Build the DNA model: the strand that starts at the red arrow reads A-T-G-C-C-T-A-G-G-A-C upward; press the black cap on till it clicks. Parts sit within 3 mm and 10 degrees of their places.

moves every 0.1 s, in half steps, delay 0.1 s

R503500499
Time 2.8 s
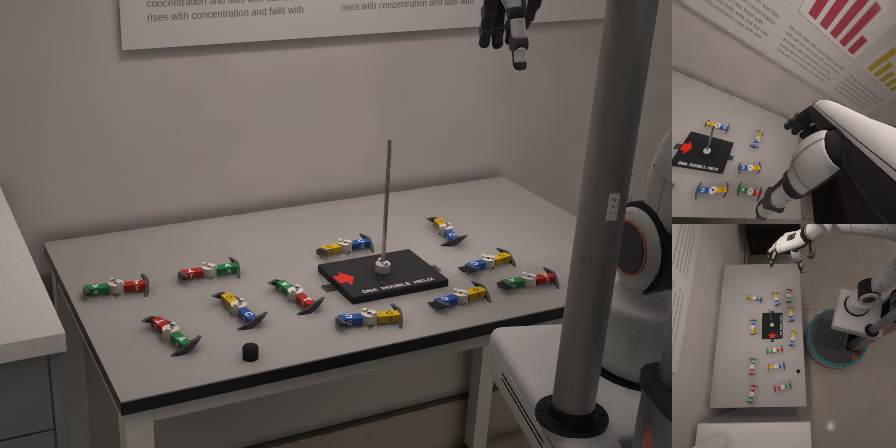C522 R569588651501600500484500599136t521485675i530648677m506649678r482650673l460647646e615537523

Ri499500500m500498500
R500498500i497500500m500473498r500485502l500497502
Ri494500500m501437479r501441491l502469509
Ri493500499m502423446r502416458l509424494
Rm503445439r503430424l511414454
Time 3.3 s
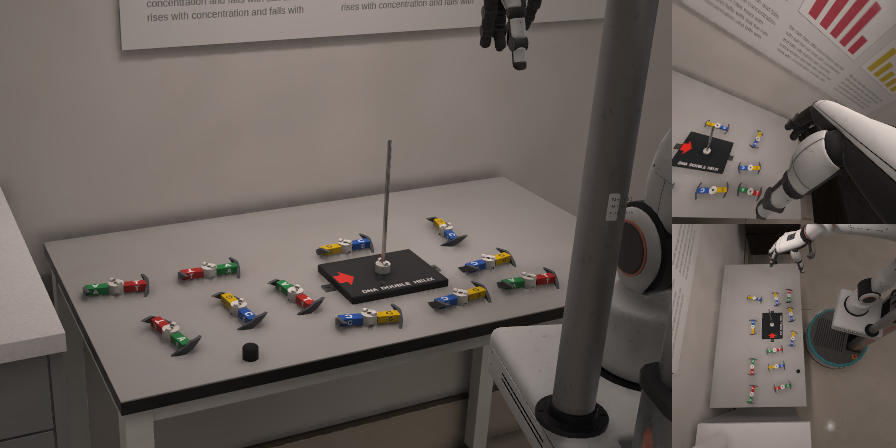C522 R569588651501600500484500599118t521485675i525648677m506600666r483608670l461626654e615537523

Rm502477457r501468434l507445436
Rr501494466l501486451
Rm500498491r501500492l499502478
Ri499501500m500500493r501500497l501501492
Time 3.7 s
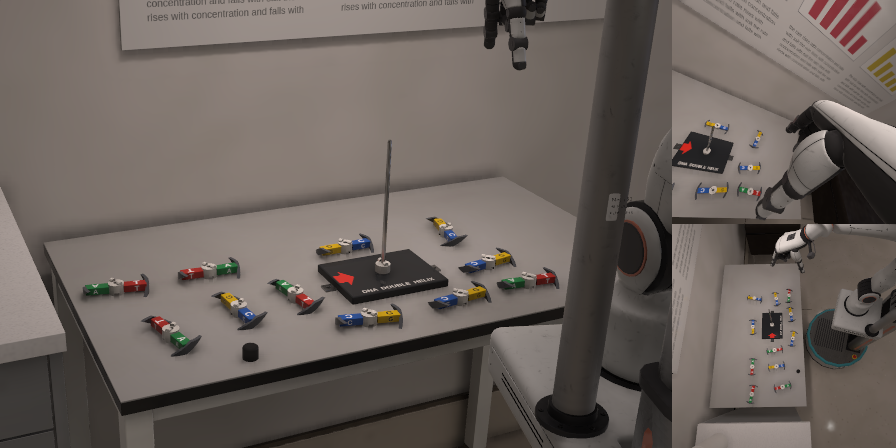C522 R569588651501600500484500599097t521484675i522643678m509562612r485557596l469555591e615537523

R493494501500502504500t500506501i500496500l501500495
R478484505499504511500t500511501i500490500l501500498
R454492509498508514500t500513501i500488500
R431518510498514514500t500513500i500489500
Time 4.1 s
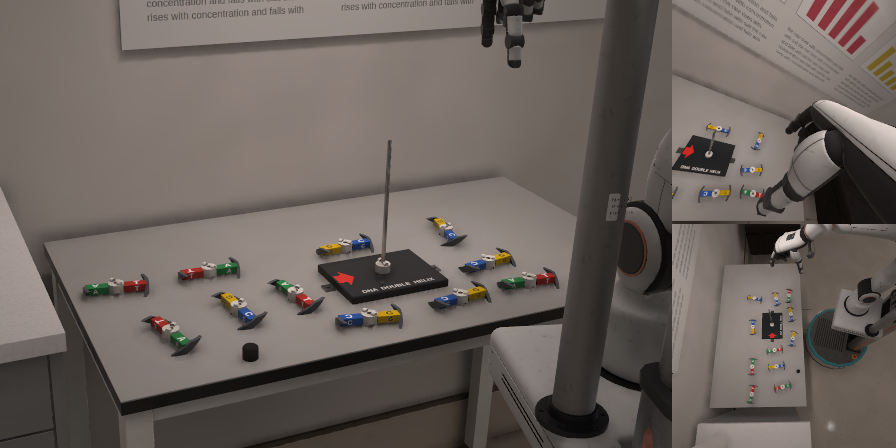C522 R565586652495600500487500599084t522493676i522635678m509562605r486557594l470555585e614537525

R416542510499518513500t500512500i500488500
R412552505500520513500t500512500i500488500
R413558497500520513500t500513500i500489500
R415564489500522513500t500512500i500488500
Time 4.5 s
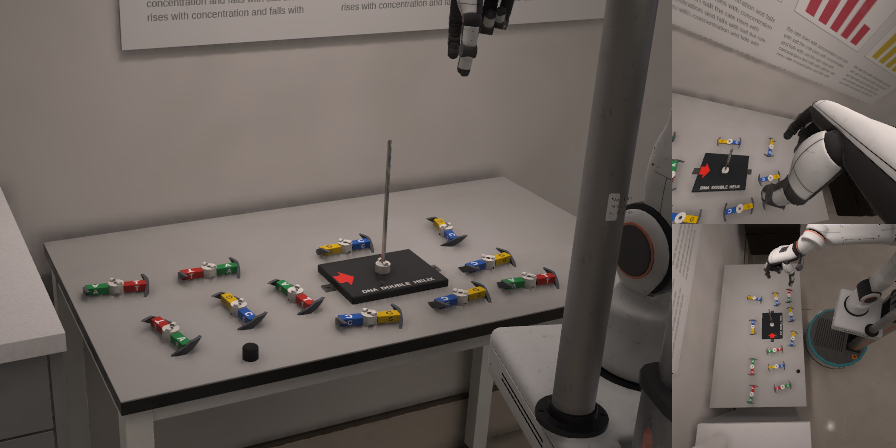C522 R546595653486599500501500600061t522508677i522620678m509562605r486557594l470555585e613536532

R420566483502524514500t500511500i500488500
R421570476502526514500t500510500i500488500
R424572474503526512500t500510500i500488500
R429576473503528512500t500510500i500495500
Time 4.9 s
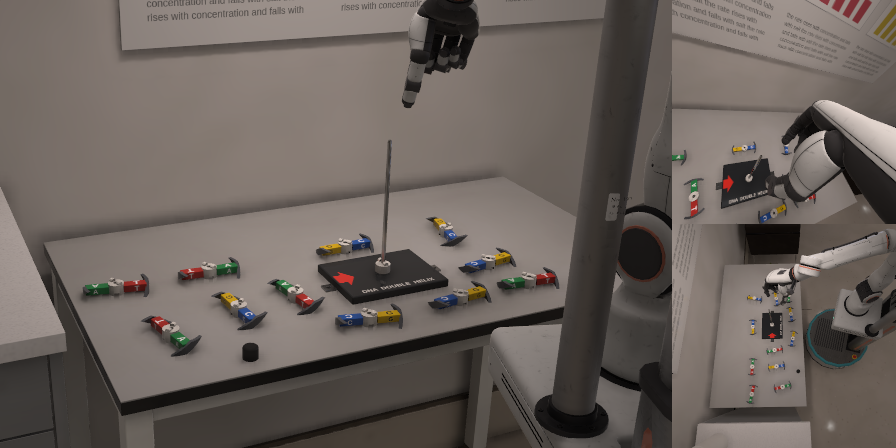C522 R527610649477597504519500598040t522522677i522606678m509562605r486557594l470555585e610536538

R433580473503528512500t500510500i500495500
R437584473503528512500t500502500i500494499l500500499
R441586475503528512500t500511498i501483497m500500497r500501497l500501497
R443590476504528511500t500502500i499500500m500500501r500501500l501500500
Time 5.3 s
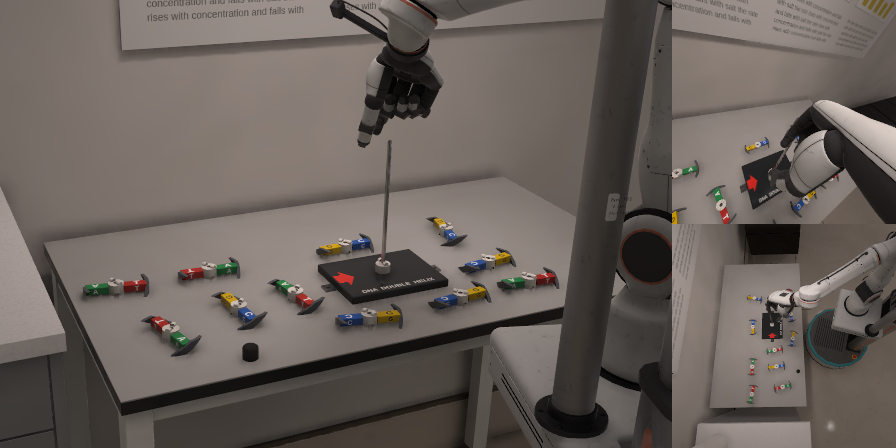C522 R510630643470594514541500591024t522532676i522595677m509562604r486557593l469556584e600537545

R447594476504528511500t500508499i500495499m500500499r500500499l501500499
R451594477506528511500t500497501i499508501m500500502r500500502l501500502
R453596478505530509500l500500501
R455594479504530506500i499506501
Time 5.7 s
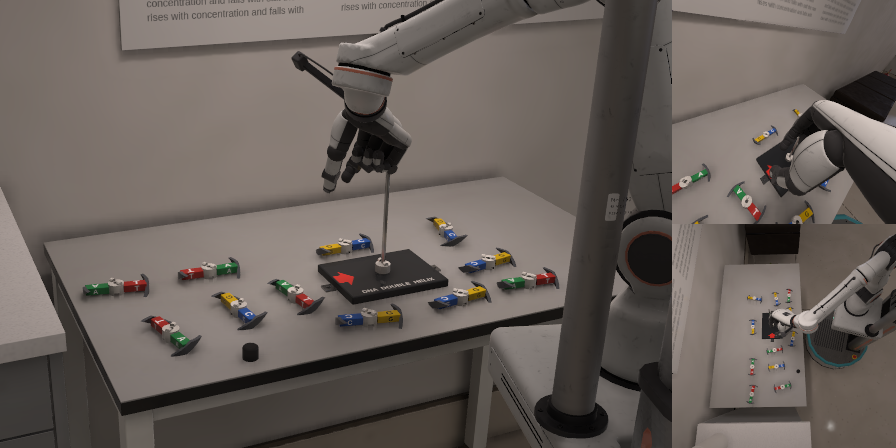C522 R500649639468592523558500582020t522536676i522595677m509562605r486557593l470556584e582541552

R456596480503528503500
R457598482501528503500
R461594484500526500500
R469580486500522500500
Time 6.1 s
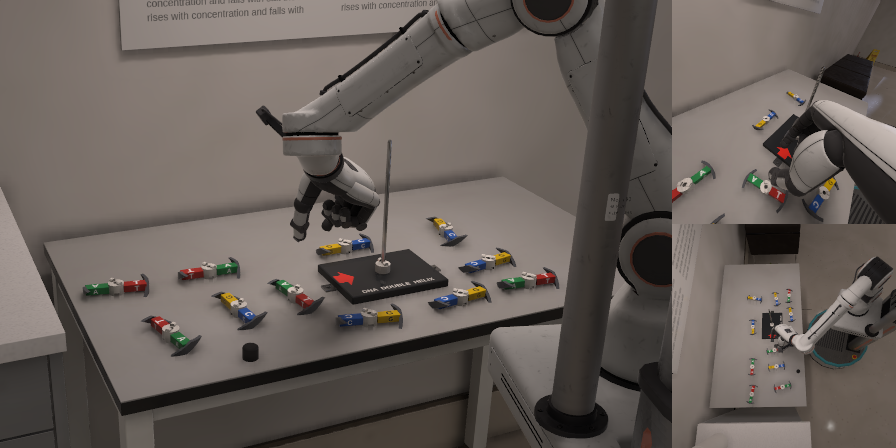C522 R490670635472591532575499567025t522534677i522599678m509562605r486557594l470556585e561553558

R480560491499514502500
R489542495499508502500
R495520496
R499506497
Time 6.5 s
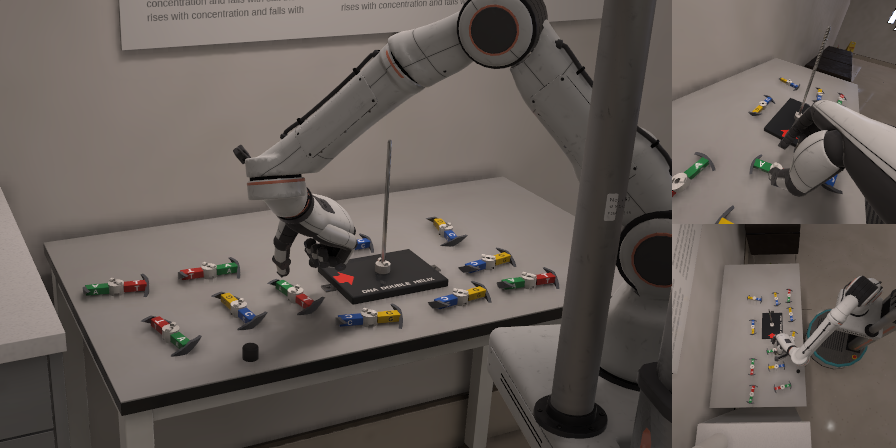C522 R486683633475590535581499559025t521534677i522599678m509562605r486557594l470556585e552560560

hold
hold
hold
hold
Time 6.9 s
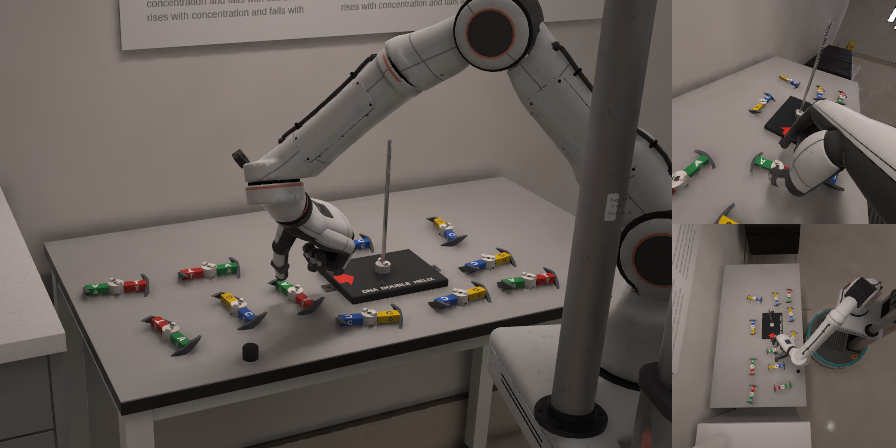C522 R486683633475590535581500559025t521534677i522599678m509562605r486557594l470556585e552560560

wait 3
R503498499
R503496497
hold
R503498499
hold
hold
R501506498
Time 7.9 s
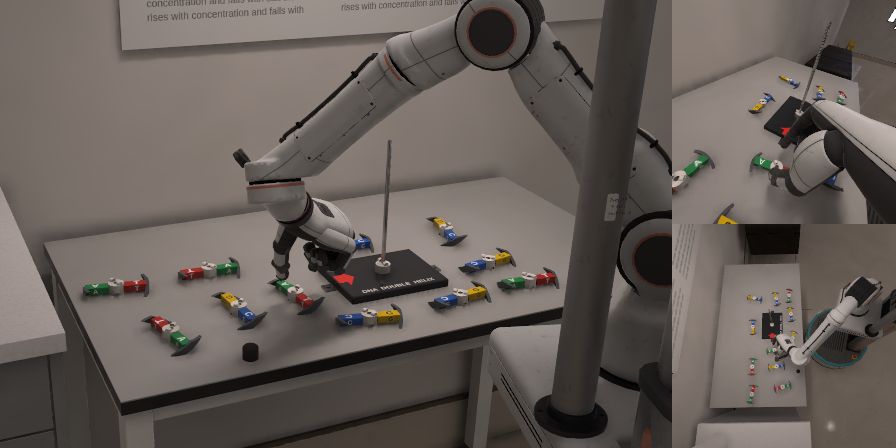C522 R486683633475590535581500559025t521534677i522599678m509562605r486557594l470556585e553560560

R501516498
R499528497
R499534497
R501532498
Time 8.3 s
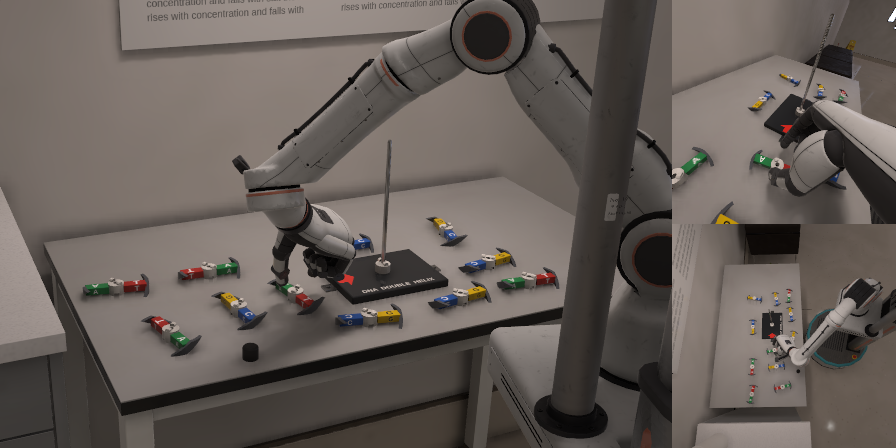C522 R486688633475590535581500559025t522534677i522599678m509562605r486557594l470556585e550563561

R503518499
R503508499
hold
hold
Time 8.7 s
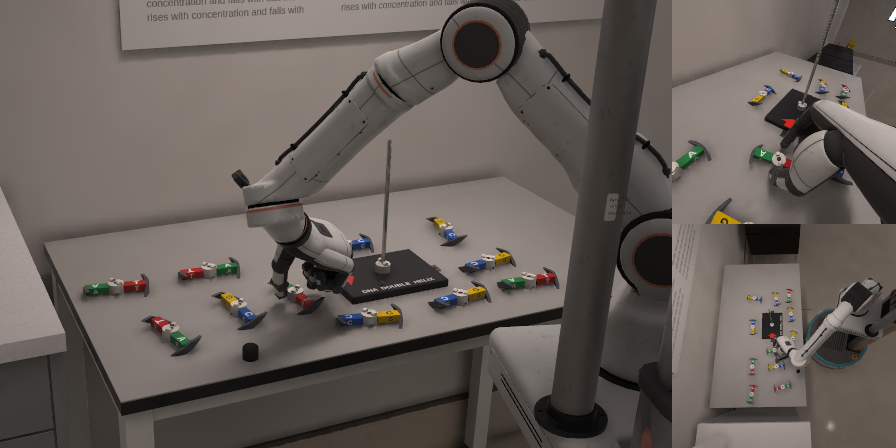C522 R486692633475590535581500559025t521534677i522599678m509562605r486557594l470556585e548565561

hold
R503500499
R503504499
R500508500
R500508500
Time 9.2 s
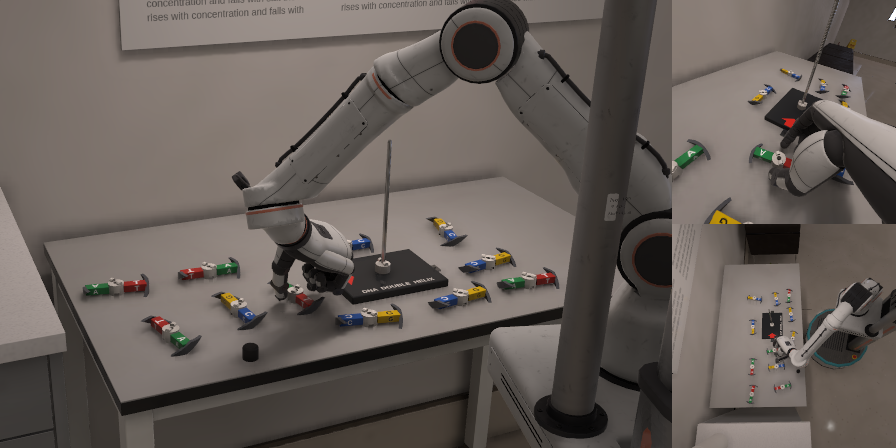C522 R486693633475591534581500559025t521534677i522599678m509562605r486557594l470556585e548565562

R503506499
R503506499
R503508499
R503498499
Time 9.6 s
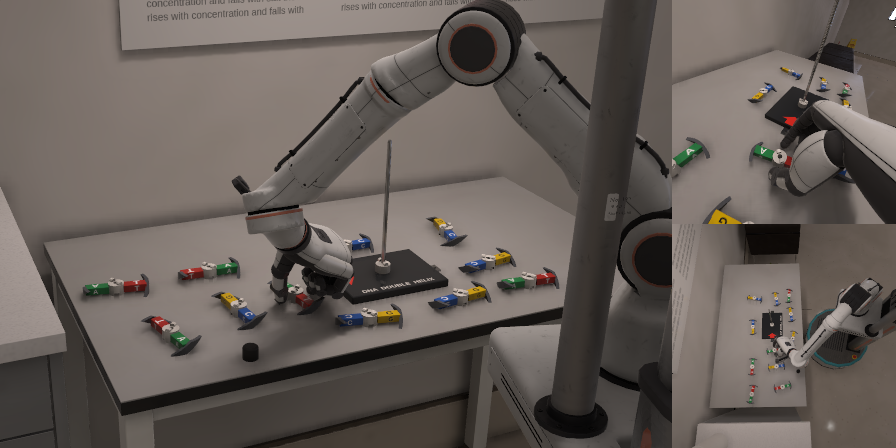C522 R486694633475590534581500559024t522534677i522599678m509562605r486557594l470556585e547566562

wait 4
Rt499500500
Rt499502500
R500498500t500507500i500494500
R498498499498498499500t499512500i500488500
R498498499t500512500i500488500
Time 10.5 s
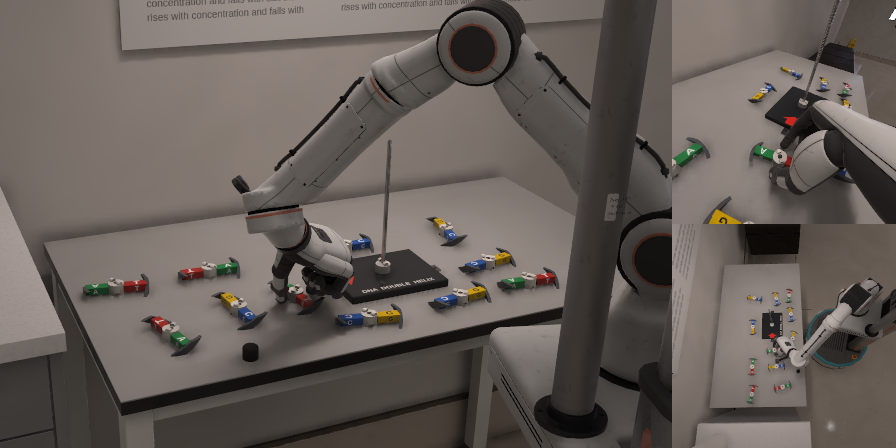C522 R485694633475591533580500560013t521542677i522591678m509561605r486557594l470556585e547566562

Rt499504500i500495500
Rt500504498i500496498m500500499r500500499l500500499
Rt501509497i502490497m500500496r500500496l501500496
R501498498t501515495i502486495m500499495
Rt501509498i501492498m500500495r500500496l501501496
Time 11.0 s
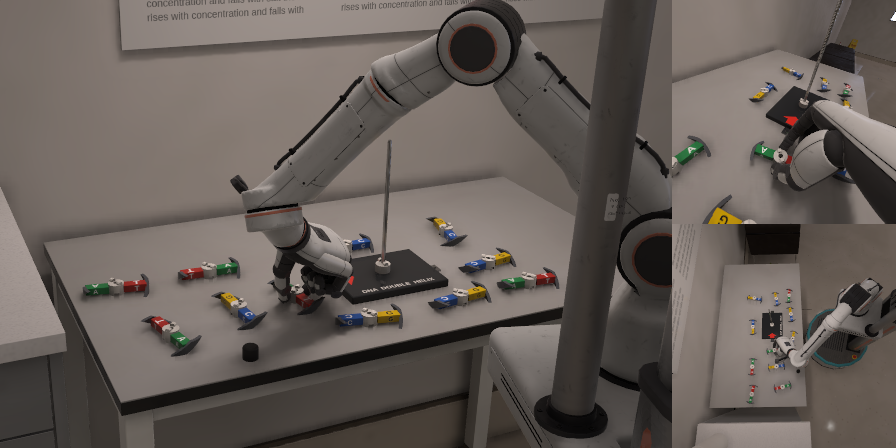C522 R485694633475591533580500560010t521544676i522588678m509562603r486557591l470556582e547566562

Rt500505499i500495499m500500495r500500496l501501496
Rm500500496r500500496
R503494499m500500496r500501496l501501497
R504480500m500500496r500501496l500501497
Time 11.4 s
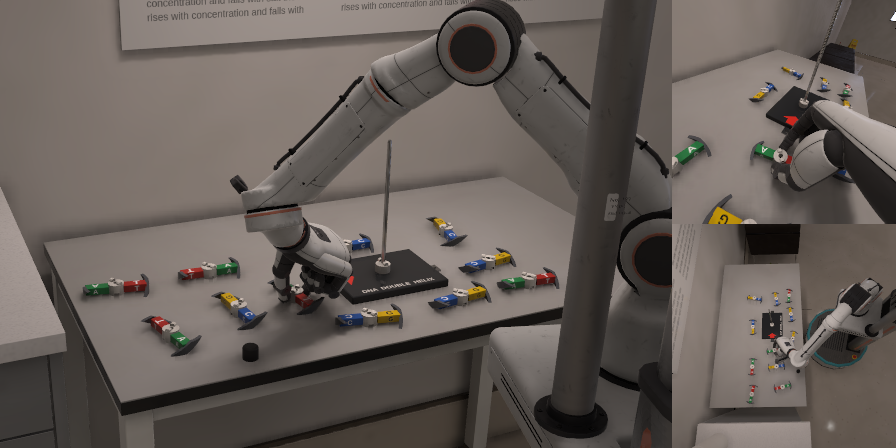C522 R485694633475591533580500560010t521544676i522589678m509562597r486557586l470557578e548566562

R508462502499496502500
R516440503499488502500m500500496r499501496l500501497
R526422505500482500500t501507498i501494498m500501496l500501497
R536408508500474500500r499502498
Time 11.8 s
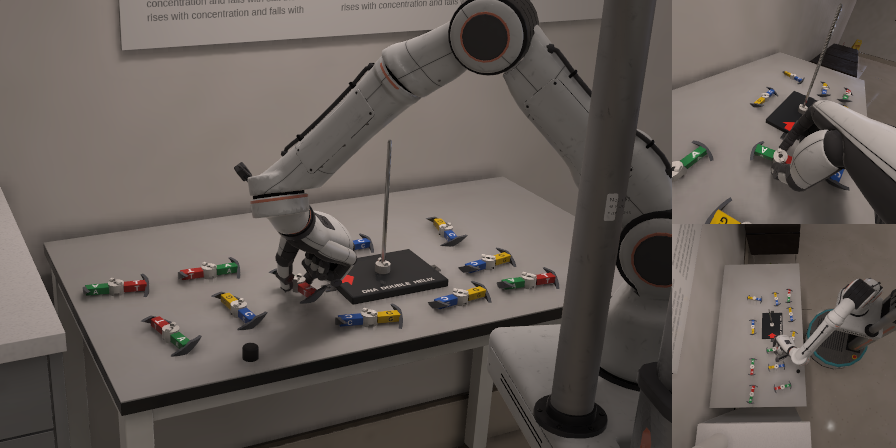C522 R487685633473591531576501565010t521544676i522589678m509562593r486558582l470558574e557557560

R546402510500466500500t501508498i501492498m500502498r500502498l500501499
R553400514502462501500t501510498i501491498m500501498l500501499
R553402514502464501500t501511497i502489497r500502499
R553404514501464498500t501512497i502487496
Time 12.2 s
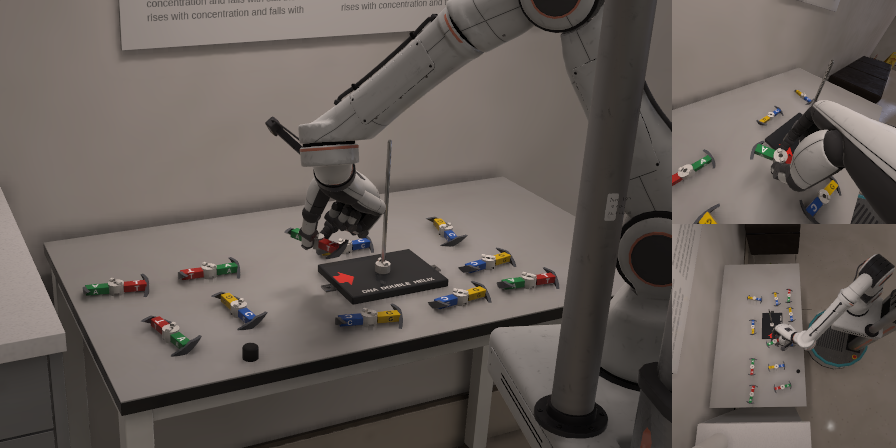C522 R496664635465591523557501582010t522544676i522589678m509564589r486560580l469560572e580542553

R552402515501464498500t501514496i502485495
R552406515502464501500
R552410517502464501500i502486496
R545424517500468500500
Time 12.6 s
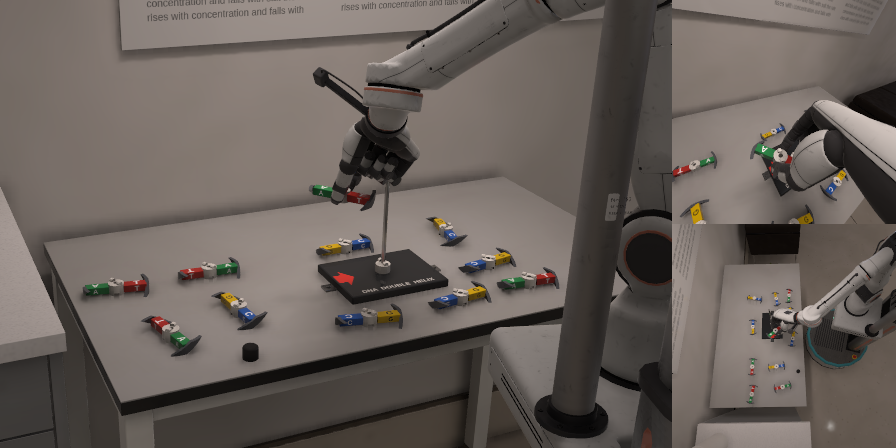C522 R507643638460591513532500595010t522544676i522588677m509564589r486561580l469560572e603536543

R538434518500470500500
R532446517500472500500
R529456518502474501500
R526466516502476501500
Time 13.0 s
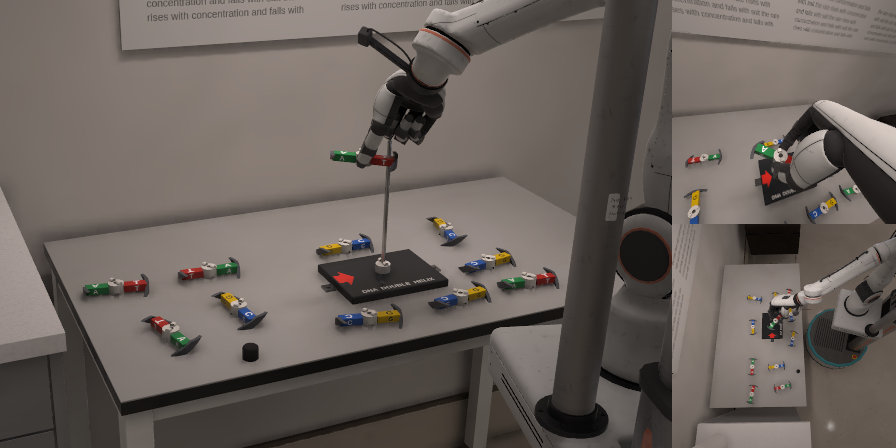C522 R515629642458591503507500600010t522545676i522588678m509564589r486561580l469560572e611536536

R523468517500478500500
R520472518500478500500
R519478520500478500500
R520482523502476501500
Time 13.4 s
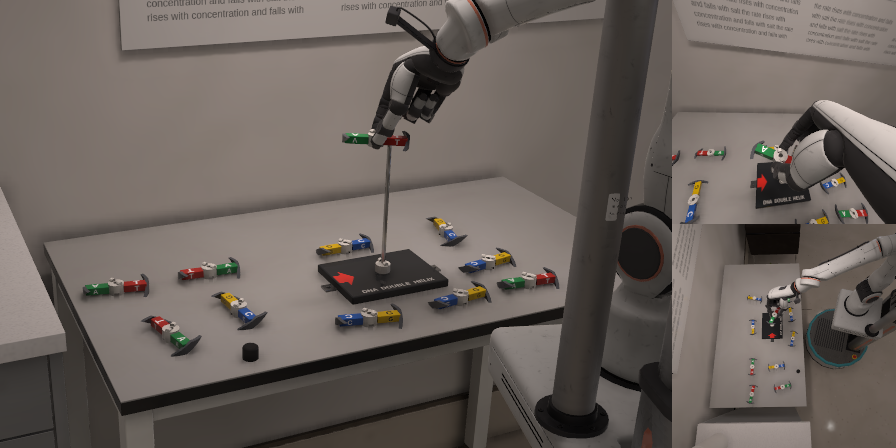C522 R520624646458591495491501600010t522545676i522588678m509564589r486561580l469560572e611536535

R519486526502474501500
R518488528502474501500
R517490530500474500500
R516496532500474500500
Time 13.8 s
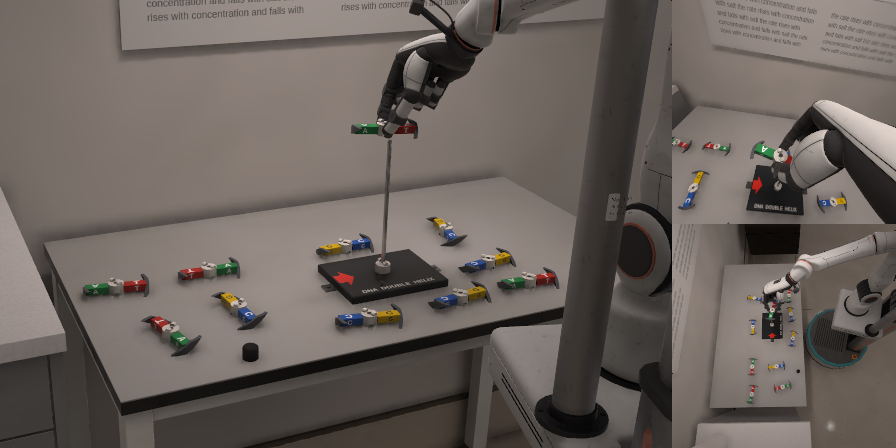C522 R523621652460591488472501596010t522545676i522588678m509564589r486561580l469560572e608536541

R515500534502474501500
R511504525501480503500
R508504515501486503500
hold
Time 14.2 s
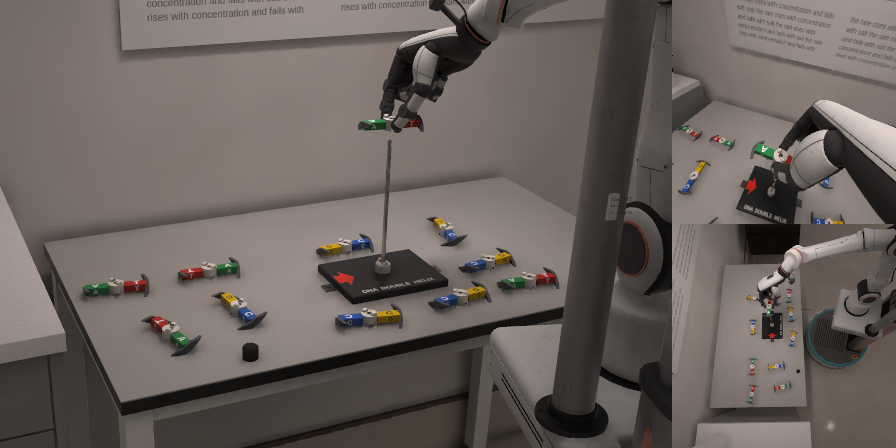C522 R525622657462591482458501591010t522545676i522588678m509564589r486561580l469560572e605537549

R503500499
Rt501511497i502489497
R503500499t500506498i501493498r499501499
Rt500504499i501495499
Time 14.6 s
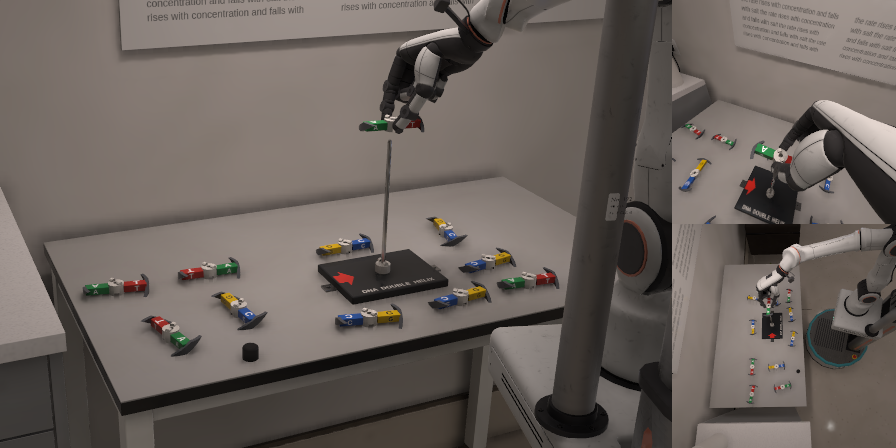C522 R526623658462591481456500590010t521544676i522588678m509564589r486561580l469560572e605537549

Rt500505499
hold
Rt501507499i501494499
R501498498500498500500
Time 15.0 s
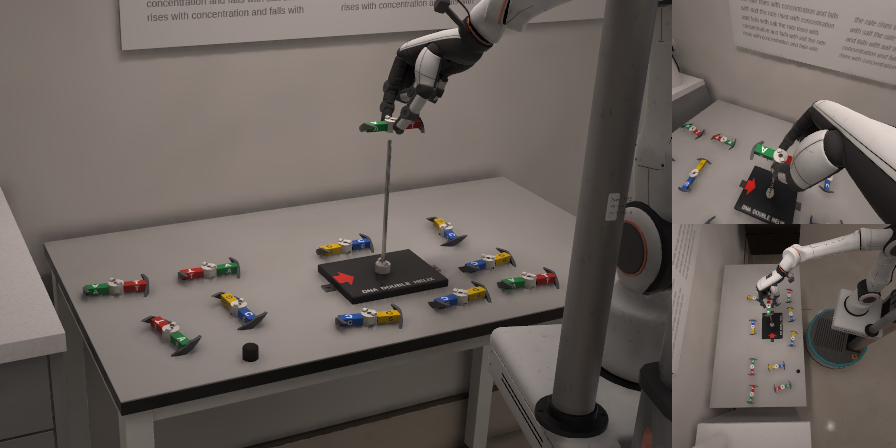C522 R526623658462591481456500590011t521544676i522589678m509564589r485562579l469560572e605537549

R498500499
R496504498500496500500i500492498
R498506499
R500508500
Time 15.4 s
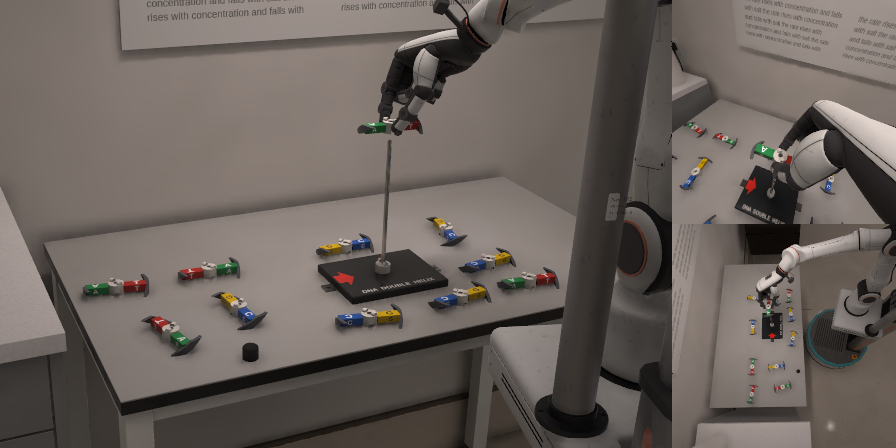C522 R525624658463591480454500589011t522544677i522589678m509564589r485562579l469560572e605537551

R503510499
R503510497
R503510499
R503510499
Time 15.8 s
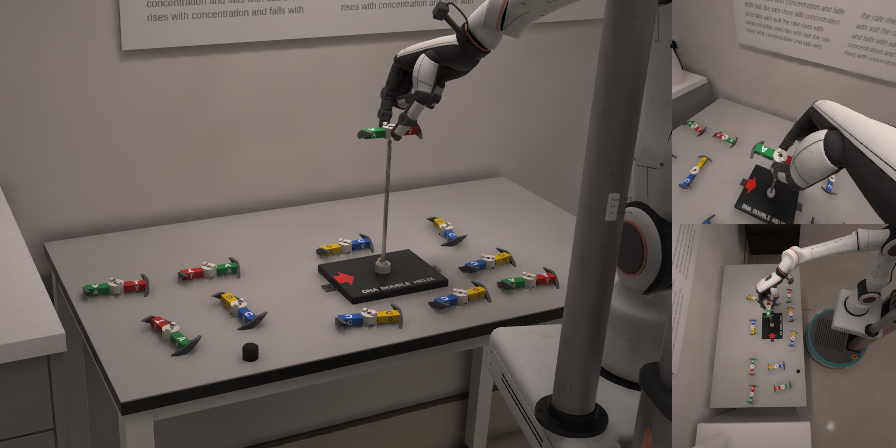C522 R525626658463591480454500589011t522544677i522589678m509564589r485562579l469560572e604537551

R501510498
R503508499
R503508499
hold
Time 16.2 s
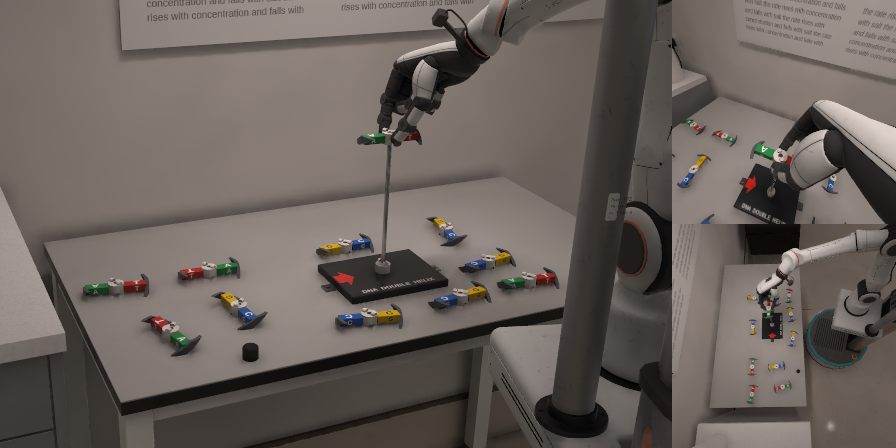C522 R525629658463591480454500589011t522544677i522589678m509564589r485562579l469560572e604537552

hold
hold
R501520498
R501544498
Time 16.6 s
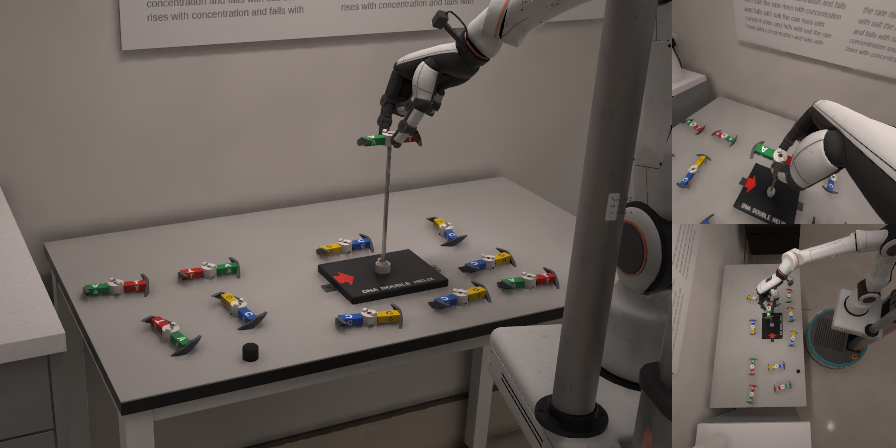C522 R525630658463591480454500589011t522544677i522589678m509564589r485562579l469560572e604537553

R501568498t499508498i501492498
R503582499
R503594499t500509497i502491497
R502598501t501511497i502489496
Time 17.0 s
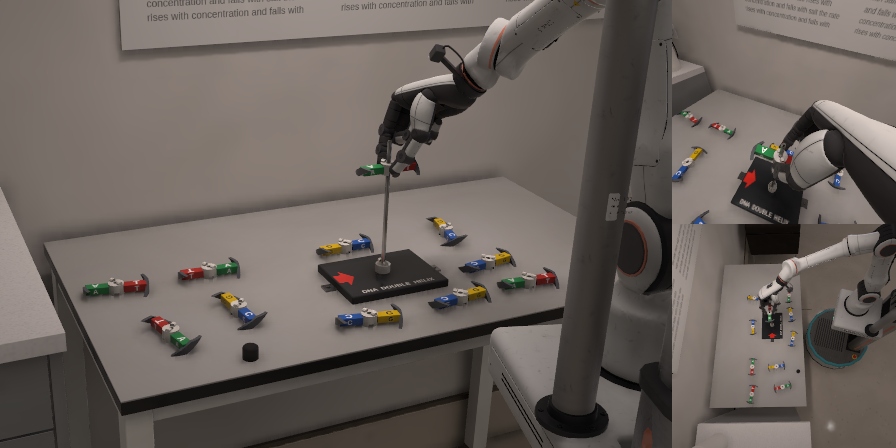C522 R525651658463591480454501589010t521544676i522588678m509564589r485562579l469560572e601539560

R503598499t502513497i502488496
R503596499t502515496i502487496
R502596501t502516496i502485496
R502596501
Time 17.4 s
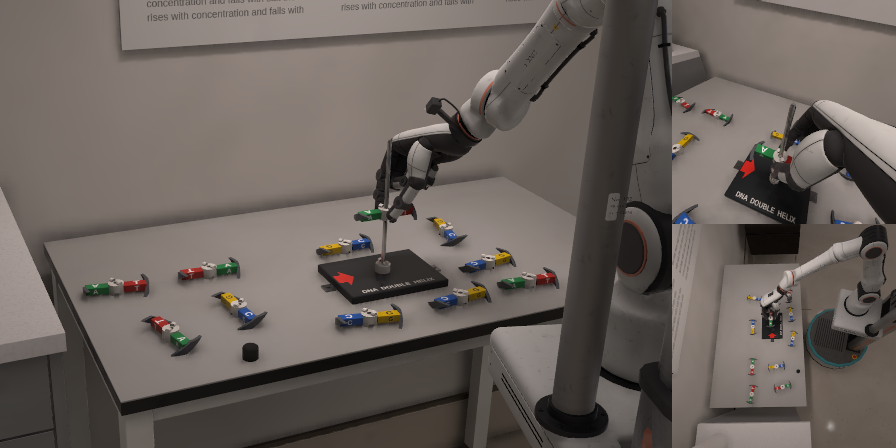C522 R525670658463590479453501588010t522544676i522588677m509564589r485562579l469560572e597544572

R503582499i502486496
R503562499503502499500
R502538501
R502524501
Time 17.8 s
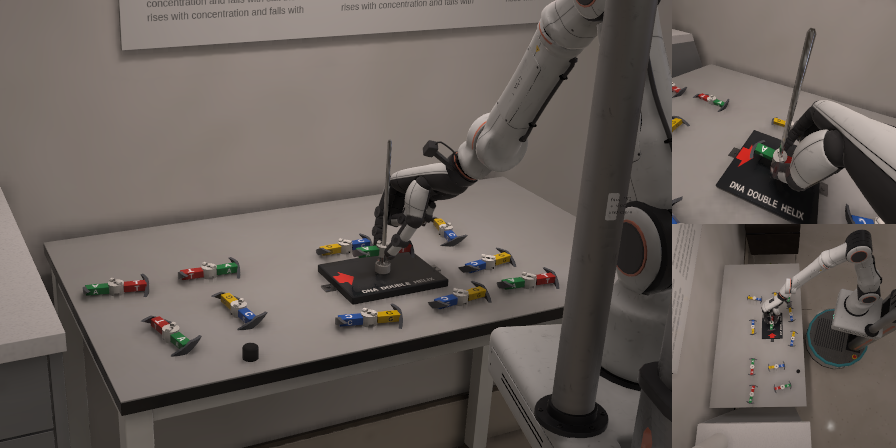C522 R525685658463591480454501589010t522544677i522587678m509564589r485562579l469560572e593549581

R502514501t500514496i502488496
R502508501t499512496i501490497
Rt500514496i502489497
Rt500516496i502487497
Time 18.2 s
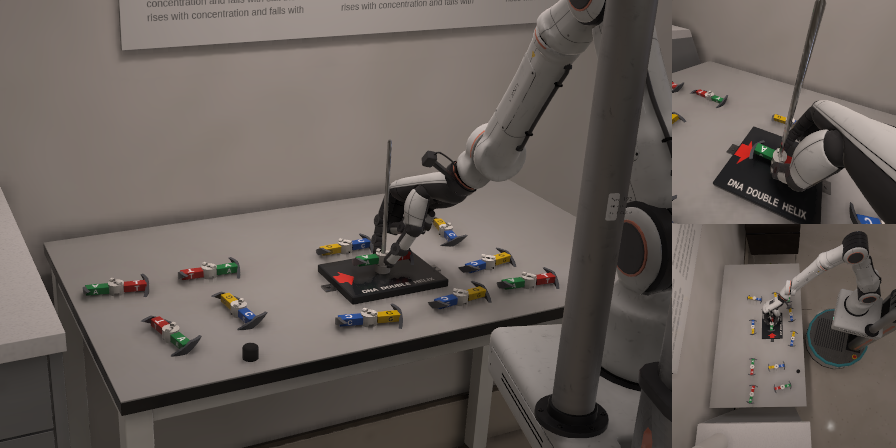C522 R525687658463591480454500589010t522543676i522587678m509564589r485562579l469560572e593550583

Rt500517495i502487496
hold
Rt500513497i501490497
R501498498t500504499i501497499
Rt500499500i500501500
R503498499t500499500i500501500
R503494499t500498500i500502500
R503486499t500498500i500502500
R504478502500498500500t500494500i500506500m500499502r500499502l500499502
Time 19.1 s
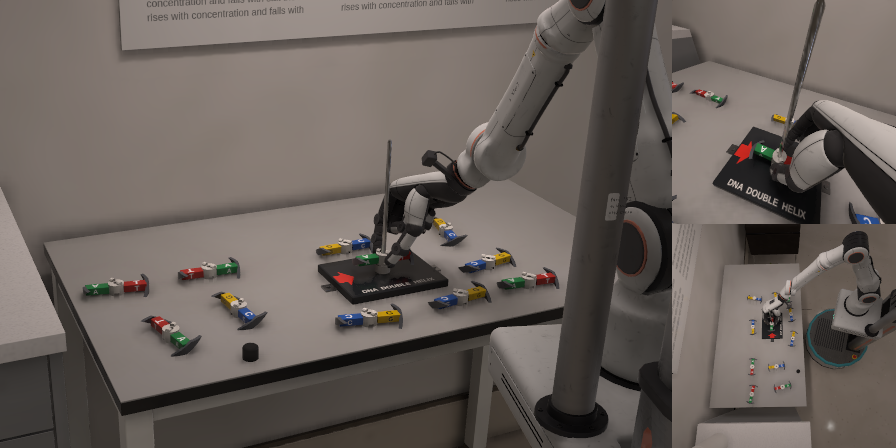C522 R525686658463591480454500589015t522541677i523590678m509564589r485562579l469560572e593549582

R511464505500496500500t499490500i499511500m500500503
R516452512499494502500t499485500i499516500m500498512r500497508l501498506
R522442519499490502500i499514500m499499513r500498505l502497508
R524438529500486500500m499499510r500498509l501498505
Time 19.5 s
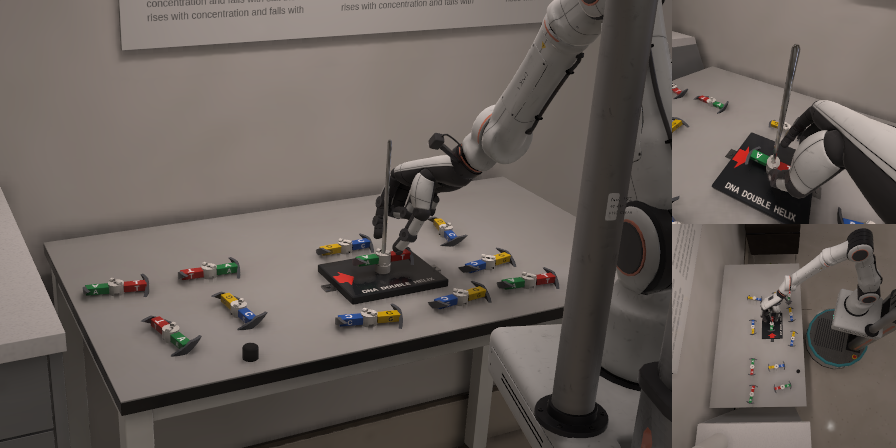C522 R529675661464591478449500586037t521526677i521607678m509562601r485558586l469556579e596547579

R512430550500480500500t500497500m500500505r500499507l500500502
R491432566500474500500m500500503r500499506l500500502
R456452566500476500500
R423472557500482500500l501500502
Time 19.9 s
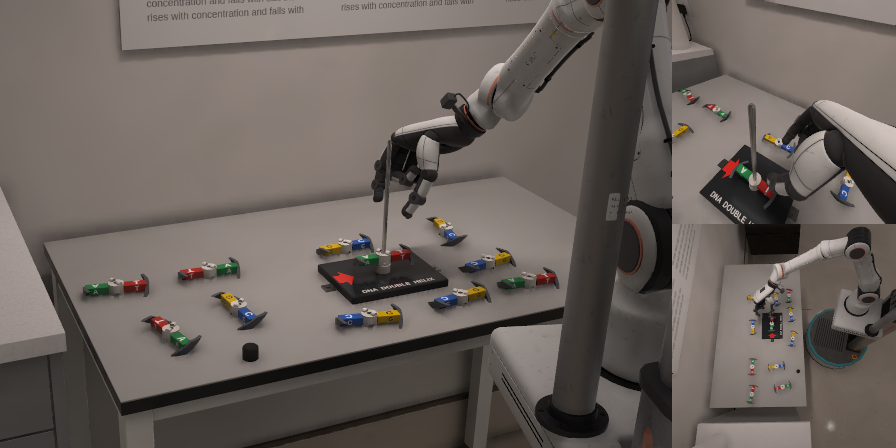C522 R526664673468591473437500577040t521524677i521609678m509562605r486557593l469556582e596550585

R397488541500486500500l501500502
R392496523502490501500
R386500509501492503500
R389504497501494503500l501499501
